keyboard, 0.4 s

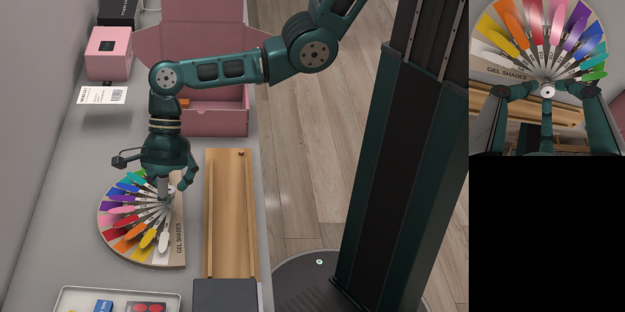R -111 822 885, 1 99 13, 9 -13 99, 33, tips 0 -25 152, 21 12 153, -22 12 153. Base. Camera 897, 2 64 77, 100 -3 0

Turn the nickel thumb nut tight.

> d2 w1 q47 x1
